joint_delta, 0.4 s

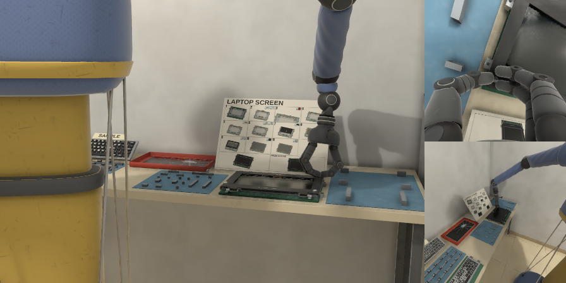R joints 61 74 -98 66 -66 14 -2, 497 -834 17, -20 16 -97, 10 98 15, 2, tips 0 -14 158, 15 9 159, -15 12 160. Torso joints 915. Base. Camera -1107 -268 442, 98 -12 -18, -12 -99 0

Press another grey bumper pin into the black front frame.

R500499500499500500500509t500495500i500505500m500505500
